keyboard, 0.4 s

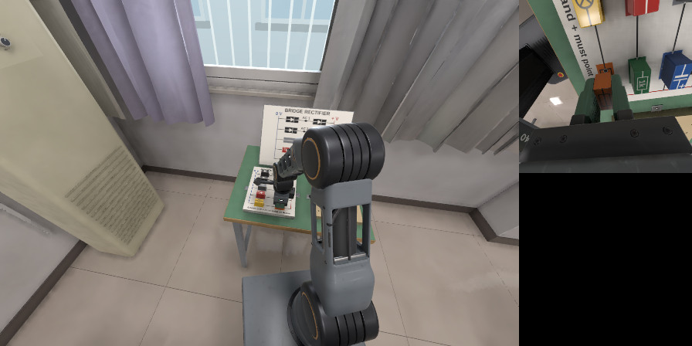R 86 645 435, 0 100 0, 17 0 98, 18. Base. Camera 1529, 0 73 68, 100 0 0

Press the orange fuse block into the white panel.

> d1 f2 w1 x9
